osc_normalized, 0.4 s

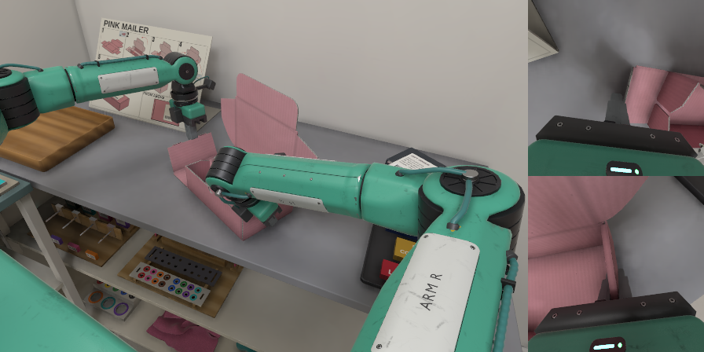R 598 35 870, 48 -17 -86, -32 -95 0, 9. L 716 351 897, -3 -13 -99, -31 -94 13, 0. Base. Camera 99 -220 1423, 69 38 -61, 51 -86 4

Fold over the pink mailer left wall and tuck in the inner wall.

[0.005, -0.001, -0.004, 0.000, 0.000, 0.000, 0.99, -0.030, -0.095, -0.130, 0.170, -0.050, 0.000, 0.99, 0.000, 0.000, 0.000]
